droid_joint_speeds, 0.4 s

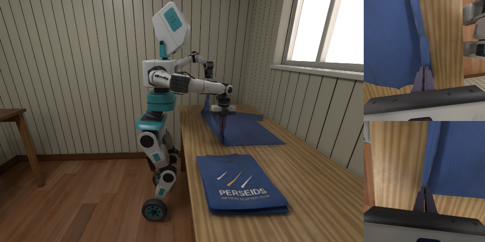R joints 92 62 -102 105 -92 80 -53, 440 -322 73, 0 0 -100, 99 10 0, 4. L joints 116 42 -112 118 -75 78 -13, 388 163 170, 1 0 -100, -99 -10 -1, 3. Torso joints 360. Base. Camera 272 -1300 507, -6 94 -35, 100 7 0

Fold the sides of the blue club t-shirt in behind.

[-0.01, -0.06, 0.01, -0.04, 0.01, 0.00, -0.01, 1.00, 0.01, 0.05, -0.01, 0.03, 0.00, 0.02, 0.02, 1.00, 0.000, 0.000, 0.001, -0.002]
